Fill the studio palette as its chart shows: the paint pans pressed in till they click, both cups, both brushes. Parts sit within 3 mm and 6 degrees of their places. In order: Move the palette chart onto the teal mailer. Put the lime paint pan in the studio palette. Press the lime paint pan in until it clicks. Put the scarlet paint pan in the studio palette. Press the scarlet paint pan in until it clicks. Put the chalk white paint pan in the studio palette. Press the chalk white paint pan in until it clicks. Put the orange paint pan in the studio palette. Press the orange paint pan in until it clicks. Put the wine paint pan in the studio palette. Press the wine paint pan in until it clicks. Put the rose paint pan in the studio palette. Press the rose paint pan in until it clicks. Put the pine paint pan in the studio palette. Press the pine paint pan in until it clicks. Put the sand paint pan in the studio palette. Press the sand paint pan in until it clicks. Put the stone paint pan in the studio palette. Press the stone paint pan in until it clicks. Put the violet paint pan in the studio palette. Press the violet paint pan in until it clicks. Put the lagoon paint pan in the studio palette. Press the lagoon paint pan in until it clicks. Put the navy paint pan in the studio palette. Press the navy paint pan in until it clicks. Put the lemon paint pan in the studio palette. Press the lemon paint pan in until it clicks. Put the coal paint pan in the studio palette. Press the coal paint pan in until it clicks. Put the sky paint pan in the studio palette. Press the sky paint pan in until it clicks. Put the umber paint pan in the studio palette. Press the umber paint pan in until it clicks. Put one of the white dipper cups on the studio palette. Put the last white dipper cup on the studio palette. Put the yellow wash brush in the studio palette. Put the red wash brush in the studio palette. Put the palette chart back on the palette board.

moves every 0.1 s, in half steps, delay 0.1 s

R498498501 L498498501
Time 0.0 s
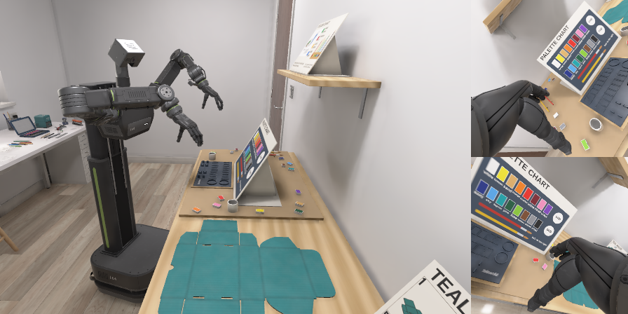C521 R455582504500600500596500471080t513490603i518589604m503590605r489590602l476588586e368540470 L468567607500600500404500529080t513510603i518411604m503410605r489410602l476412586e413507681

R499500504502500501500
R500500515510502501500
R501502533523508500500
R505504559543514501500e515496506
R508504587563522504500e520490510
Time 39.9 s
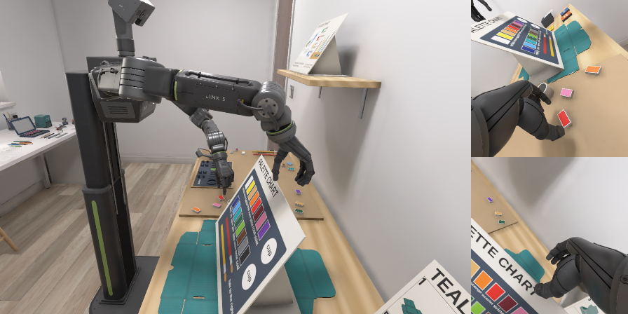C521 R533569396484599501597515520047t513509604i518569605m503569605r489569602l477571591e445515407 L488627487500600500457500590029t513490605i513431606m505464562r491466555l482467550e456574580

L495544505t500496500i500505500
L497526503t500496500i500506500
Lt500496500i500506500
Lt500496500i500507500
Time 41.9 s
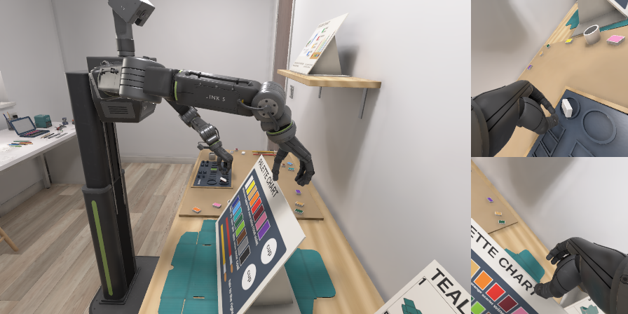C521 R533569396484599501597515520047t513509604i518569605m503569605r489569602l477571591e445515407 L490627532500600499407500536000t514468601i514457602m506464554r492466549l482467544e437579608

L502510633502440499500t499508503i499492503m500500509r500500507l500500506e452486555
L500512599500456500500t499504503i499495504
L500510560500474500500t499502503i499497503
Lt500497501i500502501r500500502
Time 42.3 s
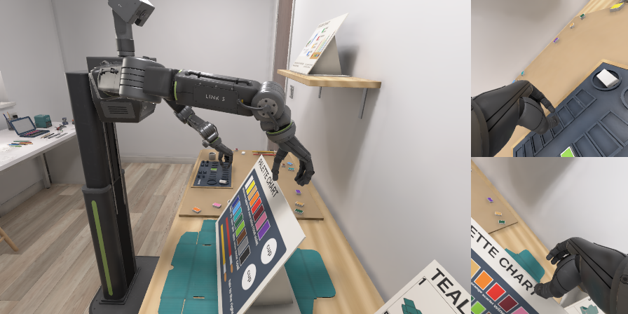C521 R532569396484599501597515520047t513509604i518569605m503569605r489569602l477571591e445515407 L490629552500600499400500506002t513473604i514452605m506464561r492466555l482467549e428577618

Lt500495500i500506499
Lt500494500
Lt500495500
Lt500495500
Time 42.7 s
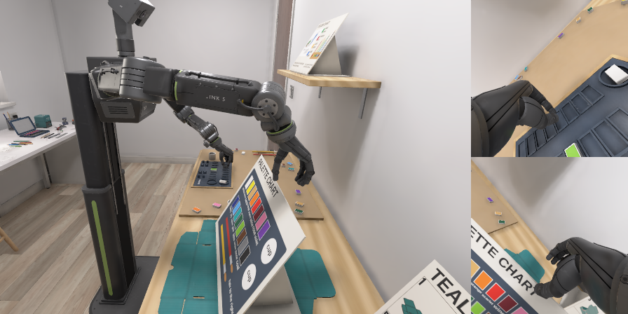C521 R533569396484599501597515520047t513509604i518569605m503569605r489569602l477571591e445515407 L491629554500600499400500502000t513468605i514457605m506463562r492466556l482467550e427577620

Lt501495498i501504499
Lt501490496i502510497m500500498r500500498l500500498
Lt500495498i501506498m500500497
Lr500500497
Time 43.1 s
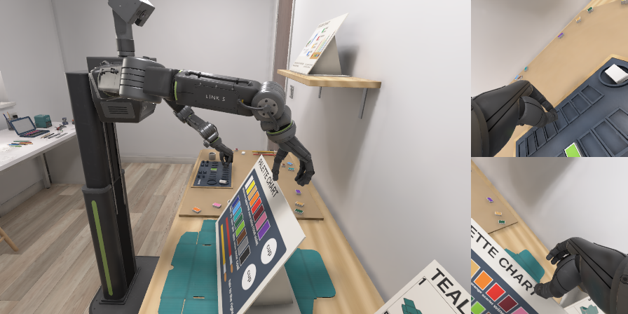C521 R533569396484599501597515520047t513509604i518569605m503569605r489569602l477571591e445515407 L491629554500600499400500502000t513465604i515457606m506463561r492466555l482467549e427577620

L502492499t500496499i500504499m500500498l501500499
L520464487508504500500t500503500i499494501m499500500r500500499
L541438472515510500500t500515500i498479502m500500502r500500502l500500501
L558430453523514500500t500522499i498474501m500500503r500500502e582490448
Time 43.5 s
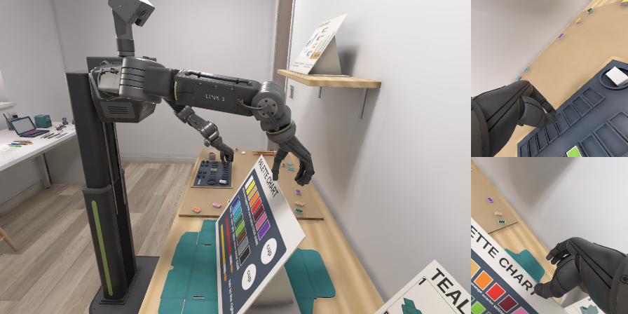C521 R532569396484599501597515520047t513509604i518569605m503569605r489569602l477571591e445515407 L492627553500600501400500503000t512469605i514457605m505463559r492466553l482467548e428577619

L564438439525516498500t500520499i499476499e626448447
L566450431525516498500r500500501l500500501e656402444
L548462420528516497500t500504500i500495498r500500501e675354433
L523474415532518496500e673324402
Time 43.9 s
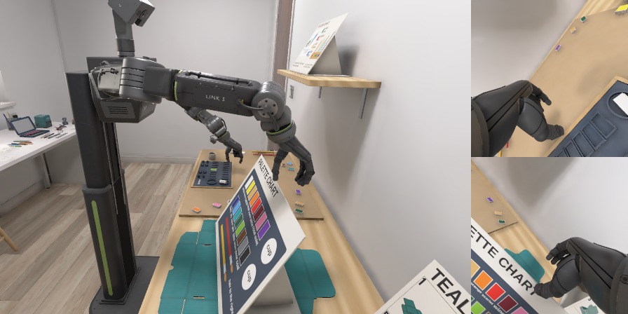C521 R533569396484599501597515520047t513509604i518569605m503569605r489569602l477571591e445515407 L502618543501599514401500512029t512490604i513432605m505463562r492466555l482467549e445571611

L499484411537520493500e652320365
L468496413541520492500e622324330
L431510417542520491500e586340289
L412526435538518491500e547376287
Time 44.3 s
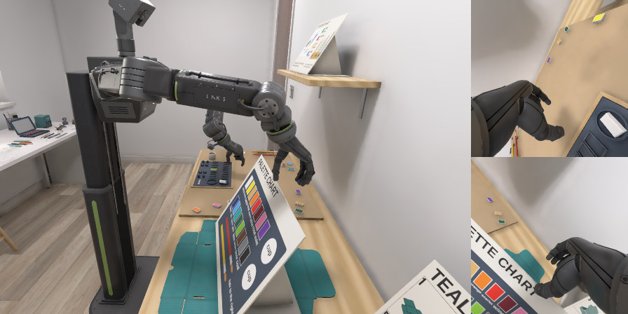C521 R533569396484599501597515520047t513509604i518569605m503569605r489569602l477571591e445515406 L501616528507595532403500523030t512490605i513432605m505463562r492466555l482467550e470545593

L416540457529512493500e515430322
L436540475518508496500e497470373
L460530487509504498500e493498432
Le496504470
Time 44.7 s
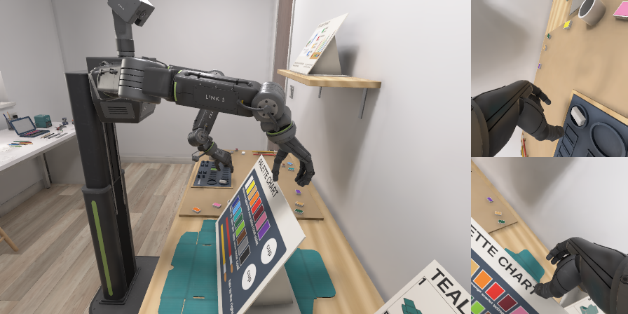C521 R532569396484599501597515520047t513509604i518569605m503569605r489569602l477571591e445515407 L490621521514588545405500530030t512490605i513432605m505463562r492466555l482467550e475530564

hold
hold
hold
hold
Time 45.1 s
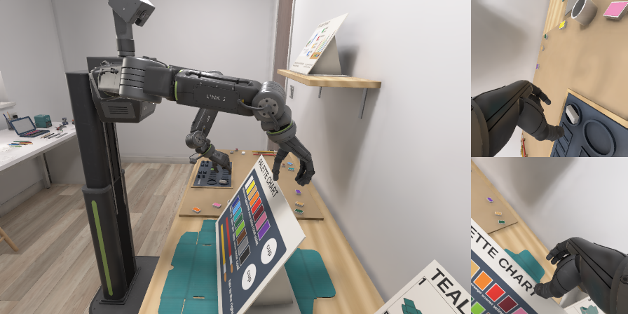C521 R533569396484599501597515520047t513509604i518569605m503569605r489569602l477571591e445515407 L489623520514588546405500530030t512490605i513432605m505463562r492466555l482467550e475531560

L498498501
L497502503
L497516503
L497534503e496534501
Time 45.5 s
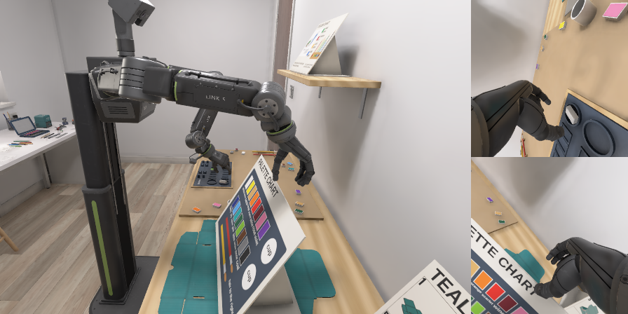C521 R533569396484599501597515520047t513509604i518569605m503569605r489569602l477571591e445515407 L488623520514588546405500530030t512490605i513432605m505463562r492466555l482467550e475531560

L498544501e493548502
L498548501e492554508
L499538504500500500500e492544506
L497528503e494532507
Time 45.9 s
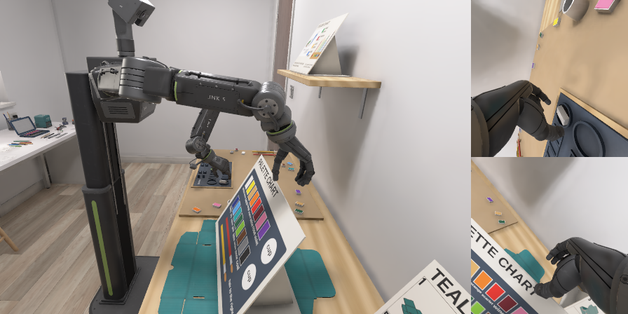C521 R533569396484599501597515520047t513509604i518569605m503569605r489569602l477571591e445515407 L488630520514588546405499530030t512490605i513432605m505463562r492466555l482467550e474537561

L499518504
L498512501
L499506502
hold
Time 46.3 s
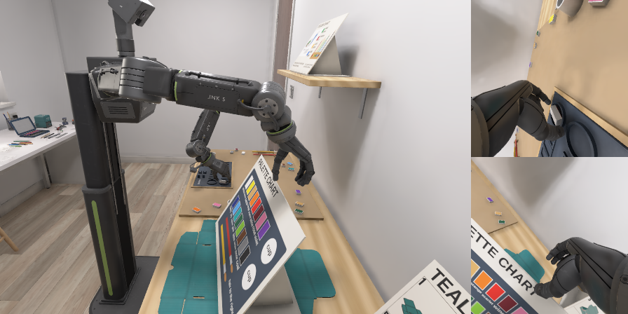C521 R533569396484599501597515520047t513509604i518569605m503569605r489569602l477571591e445515407 L488633521514588546405499530030t512490605i513432605m505463562r492466555l482467550e473541561

hold
Lt501500500
Lt501496500i500503500
Lt501494500i500505500
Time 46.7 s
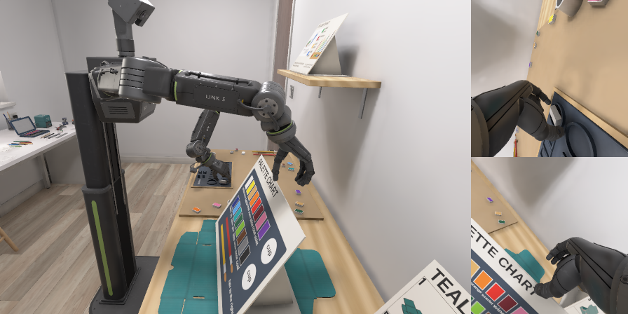C521 R533569396484599501597515520047t513509604i518569605m503569605r489569602l477571591e445515407 L488633520514588546405499530030t512490604i513432605m505463562r492466555l482467550e473542561

L498498501i500505500
Lt500495500i500505500
Lt500496500i500504500
Lt500496500i500504500
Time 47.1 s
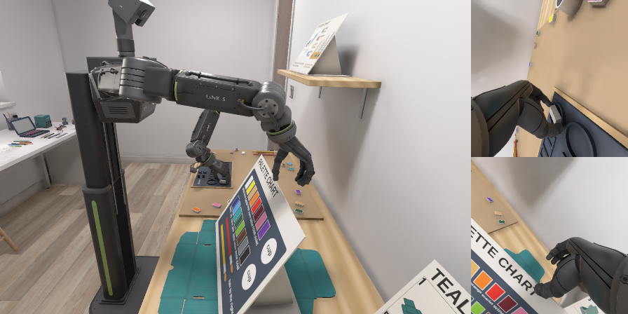C521 R533569396484599501597515520047t513509604i518569605m503569605r489569602l477571591e445515407 L488633520514588546405499530021t513484605i513437605m505463562r492466555l482467550e473542561

Lt500496500i500499500
Lt500496500
Lt500496500
Lt500495500
Lt500500499
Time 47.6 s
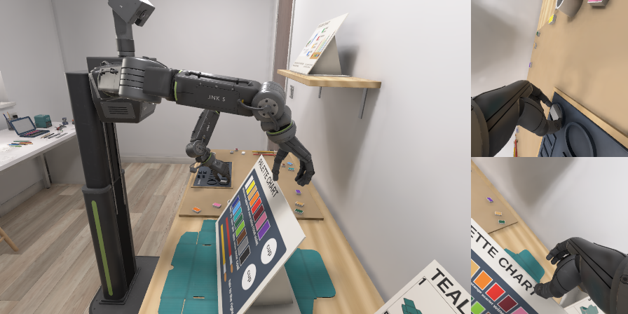C521 R533569396484599501597515520047t513509604i518569605m503569605r489569602l477571591e445515407 L488633520514588546405499530016t513479605i513437605m505463562r492466555l482467550e473541561

Lt500496499i500505500
Lt501493498i501508499m500500498r500500498l501500499
Lm500500497l501500498
Lt501494499i501507499r500500497
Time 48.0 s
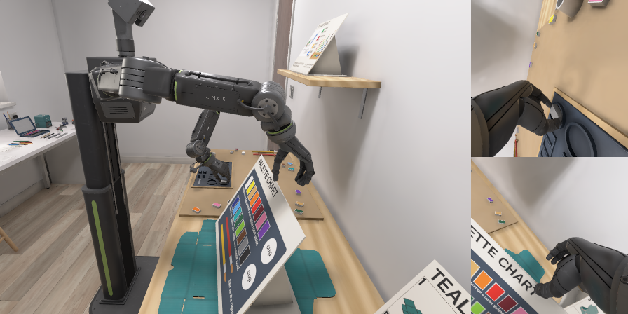C521 R533569396484599501597515520047t513509604i518569605m503569605r489569602l477571591e445515407 L488633520514588546405499530011t513476604i513440605m505463561r492466554l482467549e473541561

Lm500500497l500500498
L497496503r500500498l500500498
L497492503t500495499m500500497r500500498
L497486503t500497500i500503500r500499498l500499499e502488499
L499480502t500498500i500503500m500500499e504478493
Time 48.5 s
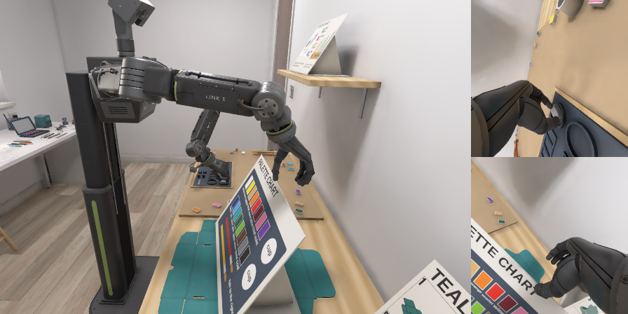C521 R533569396484599501597515520047t513509604i518569605m503569605r489569602l477571591e445515407 L488632521514588546405499530006t513472603i513443605m505463557r492466551l482467546e473541562

L499476502t500499500e505472491
L498472501t500497499i500503499m500500501e505470495
L498476501t500501501i500501501m500500506r500501505l500501504e503476495
Lt500499501i500502501
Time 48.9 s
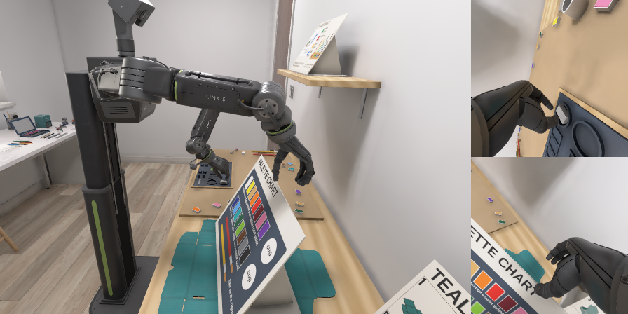C521 R533569396484599501597515520047t513509604i518569605m503569605r489569602l477571591e445515407 L488629521514588546405500530003t513470603i513445604m506464557r492465550l482466546e474537561

Li500503501
Lt500497501i500506500
Lt500496500i501506500
Lt500495500i501507500
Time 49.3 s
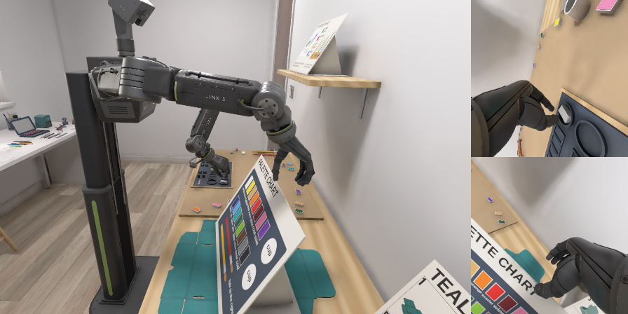C521 R533569396484599501597515520047t513509604i518569605m503569605r489569602l477571591e445515407 L488627521514588546405499530001t513469605i513449606m506463562r492466555l482467550e474535561

Lt500494500i501506500
L497498503500510500500t500506500i499496499e501502511
L495492503505538497500t500512500i499490499e503504534
L495488505507564496500e505506559
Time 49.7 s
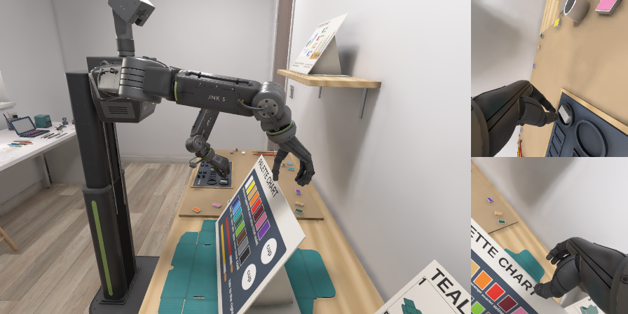C521 R533569396484599501597515520047t513509604i518569605m503569605r489569602l477571591e445515407 L488627520515588546405499533000t513468605i514453606m506463562r492466555l482467550e474535561

L492486506510584494500e504510586
L492488508508590492500e500514601
L492492508506594491500e493518610
L493496511505594489500e486518614
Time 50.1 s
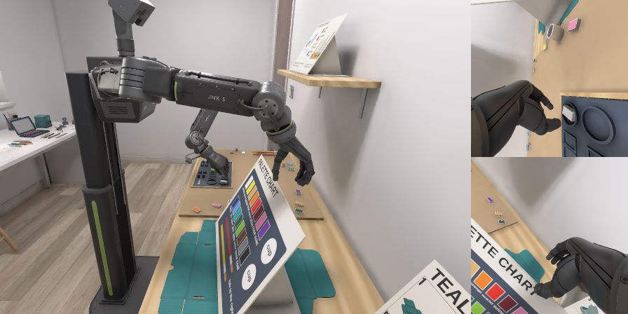C521 R533569396484599501597515520047t513509604i518569605m503569605r489569602l477571591e445515407 L488625521536585539427499569011t513477605i513444605m506463562r492466555l482467550e475537572

L493500511505596489500e479518618
L495502511504596486500e470520620
L496504514502596486500e462522618
L496508514500594485500e455526612
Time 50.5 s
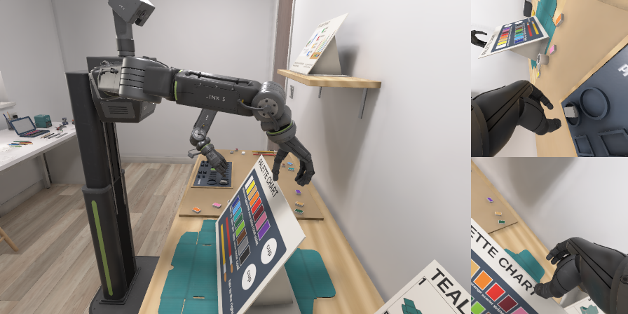C521 R533569396484599501597515520047t513509604i518569605m503569605r489569602l477571591e445515407 L488625521555581518471499596011t513478605i513444605m506463562r492466555l482467550e472539589

L498514514499590487500e453530597
L498518514499578489500e460526572
L499514512498552493500
L498508508499528496500
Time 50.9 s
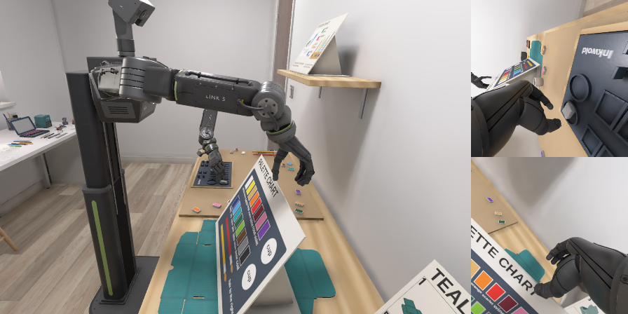C521 R533569396484599501597515520047t513509604i518569605m503569605r489569602l477571591e445515407 L489627521563577490516500599011t513478605i513444605m506463562r492466555l482467550e466543605

hold
hold
hold
hold
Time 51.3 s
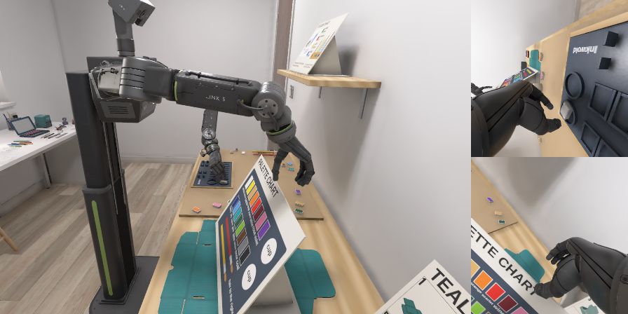C521 R533569396484599501597515520047t513509604i518569605m503569605r489569602l477571591e445515407 L488628522563577485524500597011t513478605i513444605m506463562r492466555l482467550e464544607

L497510503
L495520503
L495524503
L495524503
L497518503
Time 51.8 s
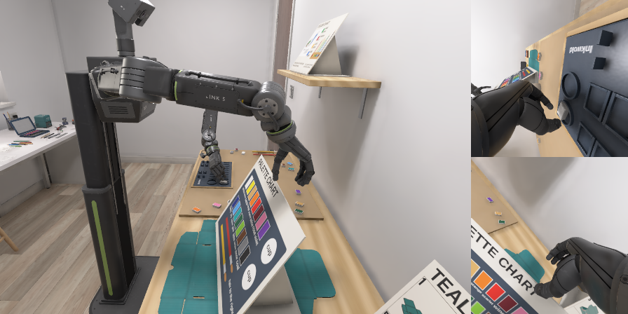C521 R533569396484599501597515520047t513509604i518569605m503569605r489569602l477571591e445515407 L488630522562577485524500597011t513478605i513444605m506463562r492466555l482467550e464547607

L499514504
L499510504
L499508504
L499506504
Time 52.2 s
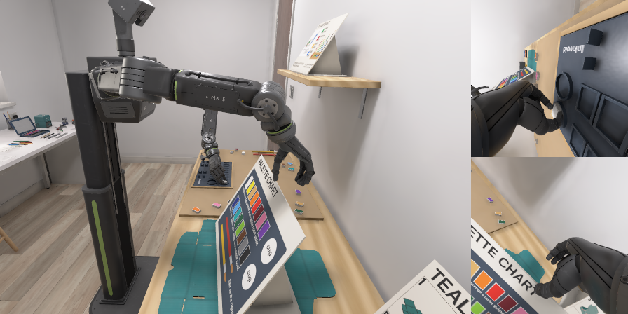C521 R533569396484599501597515520047t513509604i518569605m503569605r489569602l477571591e445515407 L488633522562577485524500597011t513478605i513444605m506463562r492466555l482467550e463549607

L498506506
Lt500501500
Lt501502500i500499500
hold
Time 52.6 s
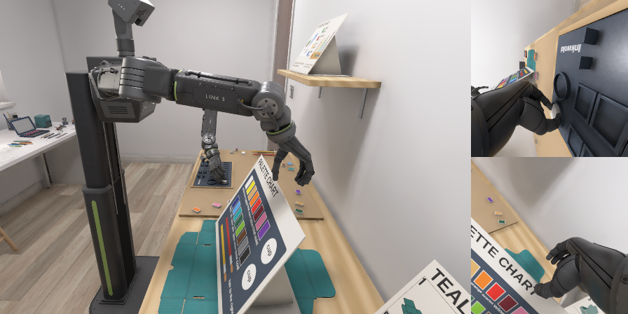C521 R532569396484599501597515520047t513509604i518569605m503569605r489569602l477571591e445515407 L488634522563576485524500597009t512476604i513445605m506463562r492466555l482467550e462550607

Lt502504500i500498500
Li499498501
hold
Lt502501501i500500501
L498502501t501498501i500505500
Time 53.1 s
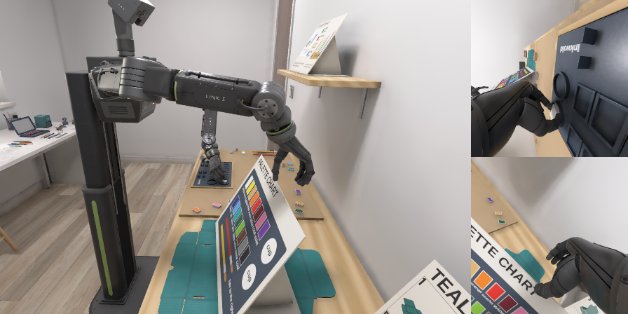C521 R533569396484599501597515520047t513509604i518569605m503569605r489569602l477571591e445515407 L488634523563576485524500597009t511476603i512445605m506463562r492466555l482467550e462550608

hold
Lt501501501i500503500
Lt502496499i501506498
Lt503490497i502512496m500500498r500500498l500500498
Lt503485495i503515494m500500497l501500498
Lr500500497
Li502515495m500500497l501500498
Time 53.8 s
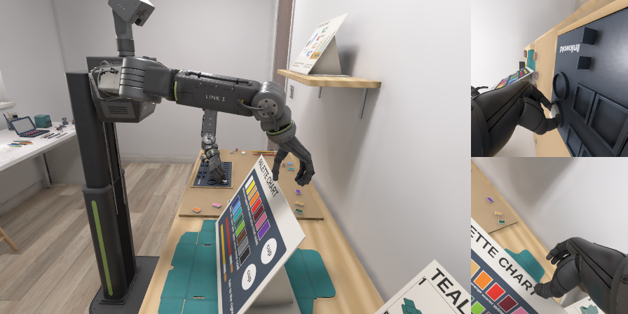C521 R533569396484599501597515520047t513509604i518569605m503569605r489569602l477571591e445515407 L488634522563576485524500597006t511474604i513448605m506463560r492466553l482467548e462550607

Lr500500498
Lm500500497r500500498l500500498
hold
Lm500500497r500500498l500500498
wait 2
L499492502t503486496m500499498r499499498l500499499
L499484504
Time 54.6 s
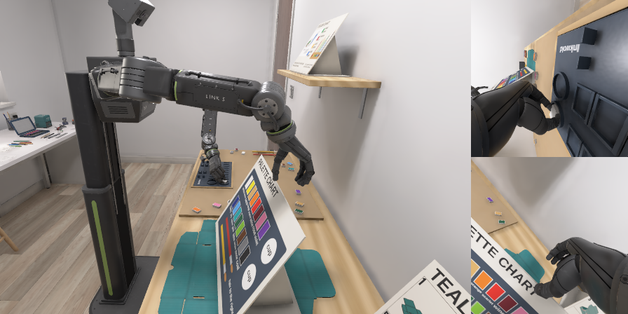C521 R533569396484599501597515520047t513509604i518569605m503569605r489569602l477571591e445515407 L488634522563576485524500597006t511474604i513448605m506463554r492467549l482467544e462550607

L499472504t503488497i502513496l500499499
L499464504499498502500t501492498i501507498r500499499
L506462502502480517500t501493498i501506498
L514468502505460536500t500493498m500500501r500499500
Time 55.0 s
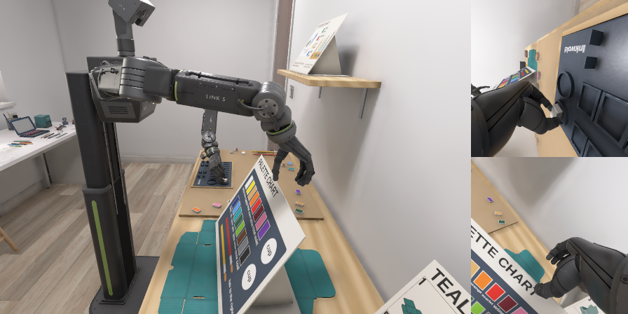C521 R533569396484599501597515520047t513509604i518569605m503569605r489569602l477571591e445515407 L488631523562577485524500597007t513475604i513448605m506462553r491466548l482466543e463547608

L524476504503444551500r500499501l500500501e545426450
L531482508501436556500i501507498e538434450
L538486514497432557500t500491498i501509498r500499500e530440458
L541488517493432558500t501489497i502510497l500500499
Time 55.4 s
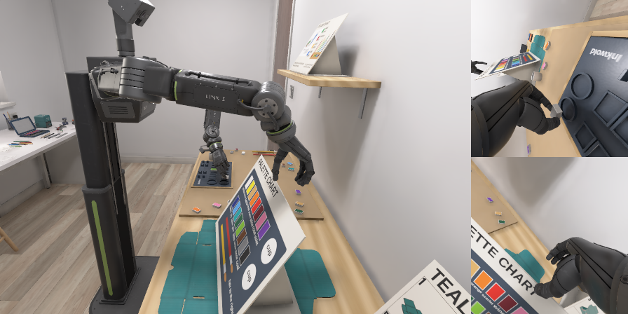C521 R533569396484599501597515520047t513509604i518569605m503569605r489569602l477571591e445515407 L491627524546589499499501600007t513475604i513448605m506462554r492465548l482466544e468538603

L543490518484432558500t501488496i502512496m500500499r500500499
L544492520481432557500t500493498i501507498r500500499l500499499
L546494521475432553500m499500500
L546496523470432550500i501506498m500500501r500500501l501500501
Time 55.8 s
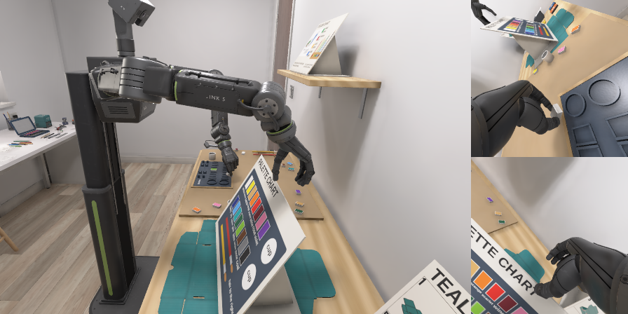C521 R533569396484599501597515520047t513509604i518569605m503569605r489569602l477571591e445515407 L497626526514599505463501593006t512474604i513448605m506462553r492464548l482465543e471531599

L545498525465432546500t500493498
L545500526461432543500i501507498
L544502528456432540500t500491498i501509498
L542504528453432535500t501489497i502510497r500500499l500500499
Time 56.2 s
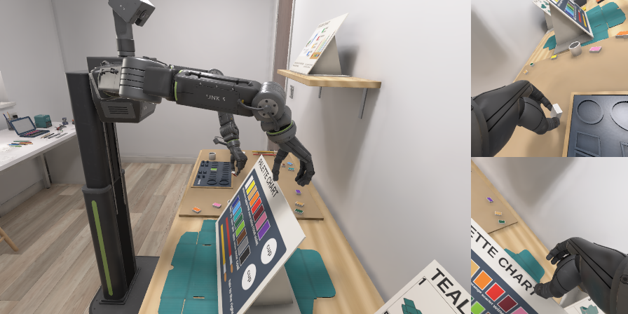C521 R533569396484599501597515520047t513509604i518569605m503569605r489569602l477571591e445515407 L503626529488599488431500573007t512474604i513448605m506462554r492464548l482465544e470531601

L538506527450432532500t501488496i502512496m500500499
L536508528447432527500t501487496i502514496
L534510528445432520500t501485495i502514495
L532514529444434516500
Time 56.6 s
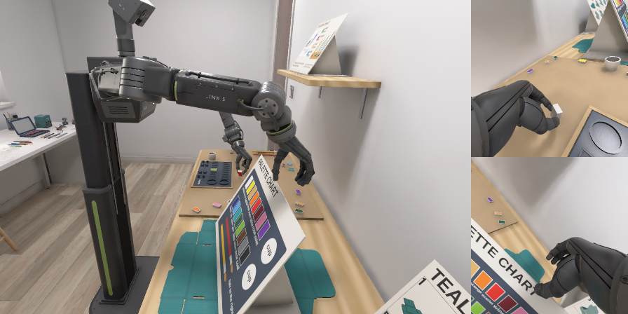C521 R533569396484599501597515520047t513509604i518569605m503569605r489569602l477571591e445515407 L510627531480588457410500543006t512474604i513448605m506462553r492464548l482465543e465541608

L529522531445438510500r500499499
L525528530453444506500
L516526525468460502500
hold
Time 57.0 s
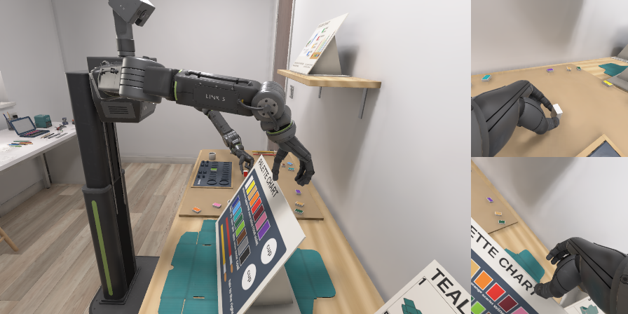C521 R532569396484599501597515520047t513509604i518569605m503569605r489569602l477571591e445515407 L515629534492570429401500511006t512474604i513448605m506462553r492464547l482465543e451561615

L502508509492488498500
Lt502488496i502511496
Lt502492498i501507498
Lt501494498i500506498r500501500
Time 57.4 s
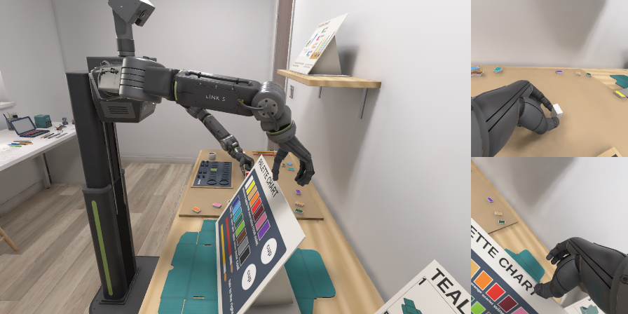C521 R533569396484599501597515520047t513509604i518569605m503569605r489569602l477571591e445515407 L517631536500565424400500500006t512474604i513448605m506462553r492463547l482465543e445569614

L498498501m500500501r500501501l500500501
hold
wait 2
L498498499
hold
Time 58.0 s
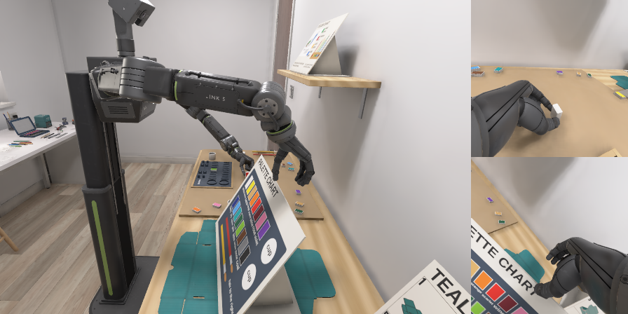C521 R533569396484599501597515520047t513509604i518569605m503569605r489569602l477571591e445515407 L517631535500564423400500500007t512474604i513448605m506462554r492464548l482465544e444569614

hold
L496508501
L496518501
L498522501
L498518501
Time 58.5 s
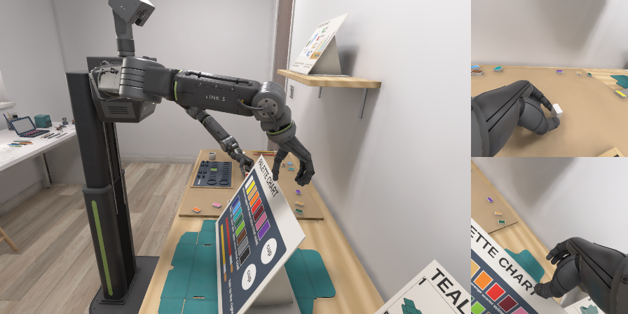C521 R533569396484599501597515520047t513509604i518569605m503569605r489569602l477571591e445515407 L517632535500564423400500500007t512474604i513448605m506462554r492464548l482465544e444570614

hold
L498504501
hold
hold
